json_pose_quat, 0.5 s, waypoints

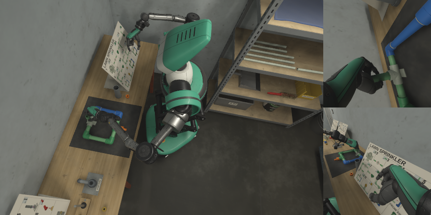R 295 -328 217, -6 50 -86, 96 26 8, 29, tips 15 16 124, 15 77 126, 6 44 74, -10 40 66, -22 39 59. L 604 123 91, 69 17 -70, -23 97 1, 9, tips 16 -30 124, 15 -65 125, 7 -45 63, -10 -43 56, -22 -42 51. Base. Camera 254 639 1305, -10 -42 -90, -99 9 7
{"right": {"position": [0.295, -0.328, 0.217], "rotation": [0.183, -0.579, -0.772, -0.189], "gripper": 0.029, "thumb": [0.015, 0.016, 0.124], "index": [0.015, 0.077, 0.126], "middle": [0.006, 0.044, 0.074], "ring": [-0.010, 0.040, 0.066], "little": [-0.022, 0.039, 0.059]}, "left": {"position": [0.604, 0.123, 0.091], "rotation": [0.383, -0.103, 0.917, 0.050], "gripper": 0.009, "thumb": [0.016, -0.030, 0.124], "index": [0.015, -0.065, 0.125], "middle": [0.007, -0.045, 0.063], "ring": [-0.010, -0.043, 0.056], "little": [-0.022, -0.042, 0.051]}, "base": [0.000, 0.000, 0.000]}

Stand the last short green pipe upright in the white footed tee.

{"right": {"ring": [-0.010, 0.041, 0.066], "little": [-0.021, 0.039, 0.059]}, "left": {"position": [0.604, 0.123, 0.081], "gripper": 0.000, "thumb": [0.017, -0.042, 0.121], "index": [0.016, -0.054, 0.122], "middle": [0.007, -0.045, 0.062]}}
